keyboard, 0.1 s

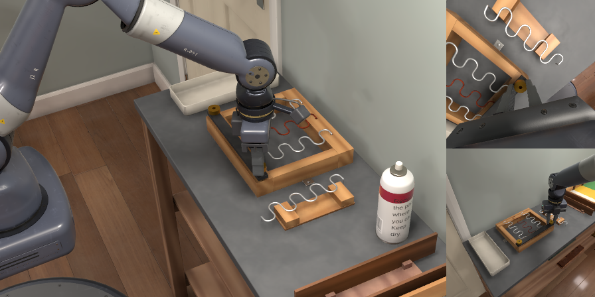R 4 915 1076, 0 100 0, -12 0 -99, 25. Camera 985, -4 63 78, 100 7 0

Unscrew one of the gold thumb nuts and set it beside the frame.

> x13
